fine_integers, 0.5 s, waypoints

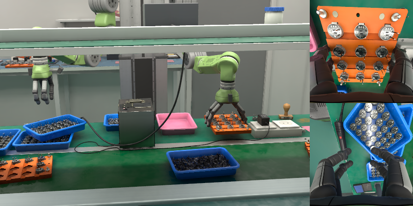R 435 -443 156, 0 1 -100, 100 -7 -1, 47, tips 18 -31 146, 18 31 146, -18 31 146, -18 -31 146. L 528 314 51, 0 0 -100, 0 100 0, 126, tips 18 78 143, 18 -78 143, -18 -78 143, -18 78 143. Base. Camera 1848 -91 525, -96 8 -27, 8 100 -1
43528,-44288,15647,-22895,-21316,-99,4654,1833,-3112,14642,1842,3143,14625,-1842,3102,14623,-1842,-3075,14634,52795,31393,5062,58,-31389,-15,12610,1840,7831,14342,1842,-7832,14317,-1842,-7831,14312,-1842,7833,14347,0,0,0

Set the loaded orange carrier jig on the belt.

43438,-44304,15660,-22902,-21316,-136,4685,1833,-3172,14650,1842,3187,14624,-1842,3120,14607,-1842,-3154,14648,52738,31402,5270,61,-31417,-20,12610,1840,6144,14837,1842,-5425,15020,-1842,-5366,15002,-1842,5210,15079,10167,1512,14
